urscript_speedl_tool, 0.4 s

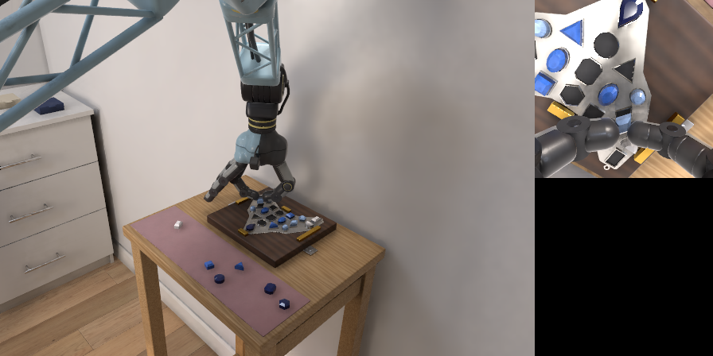R 1 527 865, 0 100 0, -98 0 20, 6, tips 0 -16 158, 30 116 164, 0 13 160, -30 116 164. Camera 1449, 2 48 88, 100 -3 0

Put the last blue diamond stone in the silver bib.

speedl(in_tool([0.000, -0.001, 0.020, 0.00, 0.00, -0.05]), a=5)
rq_move(250)
set_thumb([0.000, 0.000, 0.000])
set_index([0.000, 0.000, 0.000])
set_middle([0.000, 0.000, 0.000])
set_ring([0.000, 0.000, 0.000])
